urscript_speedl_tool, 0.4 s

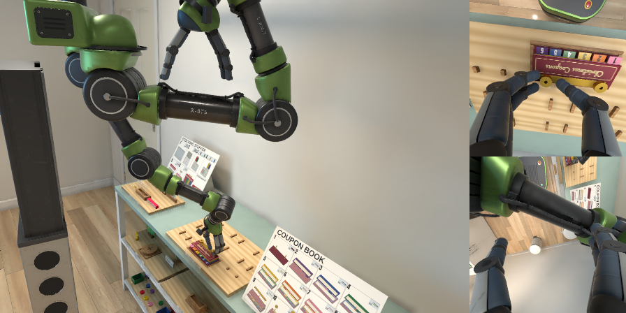R -77 79 715, 0 100 0, 86 0 51, 126, tips 0 -75 146, 12 74 147, -12 74 147. L -37 841 1104, 4 100 -4, -65 5 76, 25, tips 0 22 145, 12 -21 146, -12 -21 147. Base. Camera 1707, 2 35 93, 100 -6 0

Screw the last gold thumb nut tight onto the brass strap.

speedl(in_tool([0.000, 0.000, 0.000, 0.00, 0.00, 0.00]), a=5) # right
rq_move(0) # right
set_thumb([0.000, 0.000, 0.000]) # right
set_index([0.000, 0.000, 0.000]) # right
set_middle([0.000, 0.000, 0.000]) # right
speedl(in_tool([0.005, -0.004, 0.000, 0.00, -0.11, -2.03]), a=5) # left
rq_move(204) # left
set_thumb([0.000, 0.000, 0.000]) # left
set_index([0.000, 0.000, 0.000]) # left
set_middle([0.000, 0.000, 0.000]) # left
set_base([0.000, 0.000, 0.000])
